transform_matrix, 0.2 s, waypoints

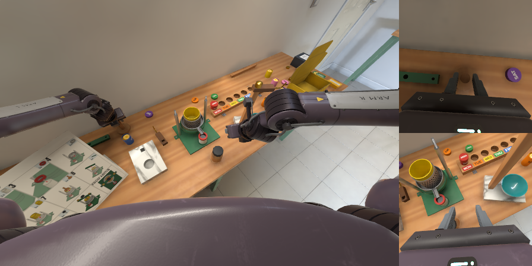R 440 -161 186, 55 9 -83, 16 -99 0, 48. L 593 427 79, 43 26 -87, 51 -86 0, 33. Base. Camera 126 -2 656, 54 -2 -84, -4 -100 0
right matrix: 0.820 0.164 0.549 0.440 0.136 -0.986 0.091 -0.161 0.556 0.000 -0.831 0.186; gripper: 0.048
left matrix: 0.743 0.513 0.430 0.593 0.443 -0.858 0.259 0.427 0.501 -0.002 -0.865 0.079; gripper: 0.033
base: 0.000 0.000 0.000

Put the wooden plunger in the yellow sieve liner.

left matrix: 0.743 0.513 0.429 0.593 0.444 -0.858 0.258 0.427 0.500 -0.002 -0.866 0.079; gripper: 0.027
